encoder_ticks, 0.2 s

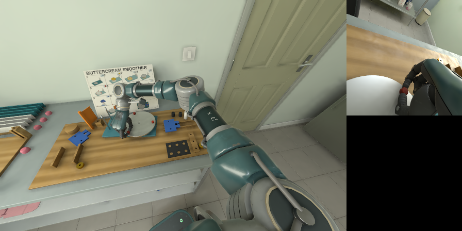R joints 88 19 -103 62 130 -81 -97, 552 -4 42, 0 -5 -100, -69 72 -4, 4, tips 18 33 107, 19 58 108, 7 45 62, -10 43 56, -22 41 51. Torso joints 706. Base. Head -29 46. Camera 126 -42 548, 61 -33 -72, -48 -88 0
3051,2260,876,2751,3529,1121,946,4,18,33,107,19,58,108,7,45,62,-10,43,56,-22,41,51,706,0,0,2048,1721,2570

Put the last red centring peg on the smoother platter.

3048,2258,876,2751,3527,1125,946,6,18,31,107,19,60,108,7,45,62,-10,43,56,-21,41,51,705,0,0,2048,1723,2570
